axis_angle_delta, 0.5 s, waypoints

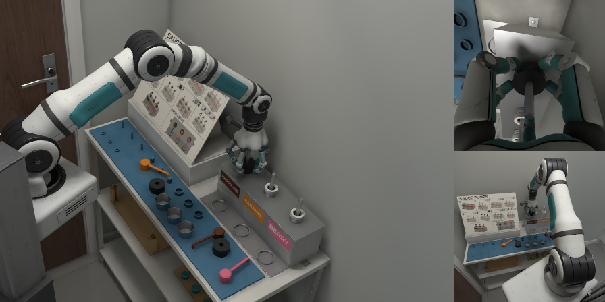R 648 -275 152, 0 0 -100, 41 -91 0, 56, tips 0 -36 146, 35 -11 146, 21 29 146, -21 29 146, -34 -11 146. Base. Camera -564 -906 1330, 66 39 -64, 57 -82 9

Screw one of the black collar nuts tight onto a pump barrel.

position: 0.0 0.0 0.0; rotation: 0.00 0.00 1.00 57.9; gripper: 5.8; index: 0.1 0.0 0.1; middle: 0.1 0.1 0.0; ring: -0.1 0.1 0.1; little: -0.1 -0.1 0.1
base: 0.0 0.0 0.0
